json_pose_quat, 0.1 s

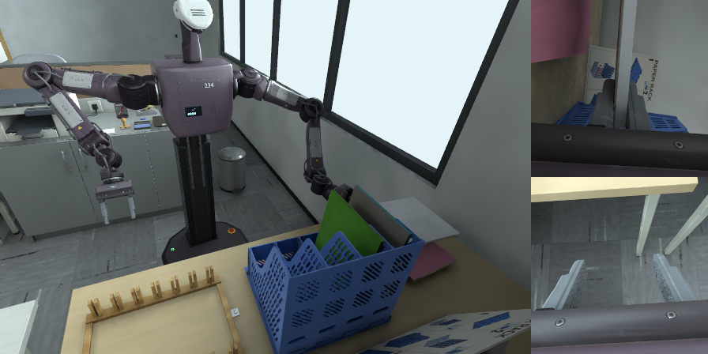R 326 -362 96, 64 -4 -77, -6 -100 0, 70. L 680 401 114, 98 18 -5, 5 5 100, 10. Base. Camera 1183 -281 728, -74 41 -53, 46 89 4
{"right": {"position": [0.326, -0.362, 0.096], "rotation": [0.012, 0.940, -0.026, 0.341], "gripper": 0.070}, "left": {"position": [0.680, 0.401, 0.114], "rotation": [0.452, 0.454, 0.567, 0.518], "gripper": 0.010}, "base": [0.000, 0.000, 0.000]}

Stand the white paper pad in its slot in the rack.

{"right": {"position": [0.325, -0.362, 0.096]}, "left": {"position": [0.661, 0.399, 0.159], "rotation": [0.435, 0.429, 0.620, 0.493], "gripper": 0.000}}
